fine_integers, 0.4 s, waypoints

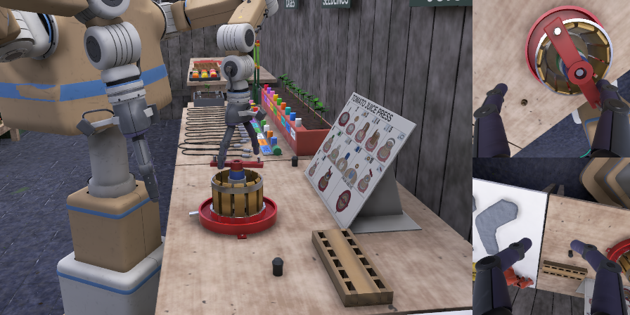R 375 -322 255, 21 2 -98, -59 80 -11, 56, tips 0 -37 146, 0 36 146. L 322 142 161, 0 0 -100, -26 -97 0, 126, tips 0 75 146, 0 -74 146. Base. Camera 802 -898 533, -40 86 -31, 91 42 -2
37545,-32189,25543,-9374,27827,-659,5625,0,-3660,14577,0,3625,14638,32236,14229,16088,31118,-4106,-24,12610,0,7481,14592,0,-7352,14645,0,0,0

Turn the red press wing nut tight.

37516,-32164,25566,-9380,27831,-660,5672,0,-3658,14578,0,3616,14644,32168,14369,16005,31108,-4117,-34,12610,0,7524,14601,0,-7377,14637,-6,10,4
